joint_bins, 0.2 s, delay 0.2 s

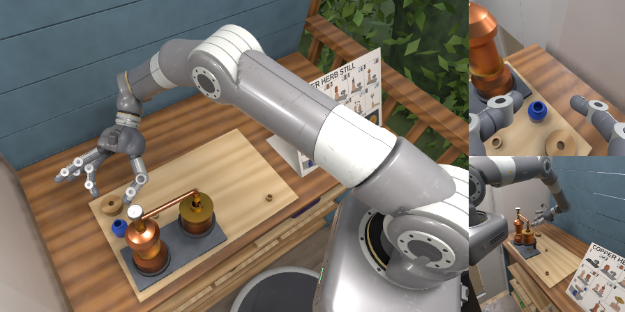R joints 15 76 -5 60 21 101 -89, 675 20 166, -14 81 -57, 97 22 6, 60, tips 0 -43 175, 30 124 157, 0 41 178, -30 125 157. Torso joints 986. Base. Camera 280 311 940, 16 -56 -81, -92 -38 7

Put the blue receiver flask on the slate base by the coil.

128 152 130 92 111 148 119 101 128 128 128 128 128 128 128 128 128 128 128 128 128 128 128 128
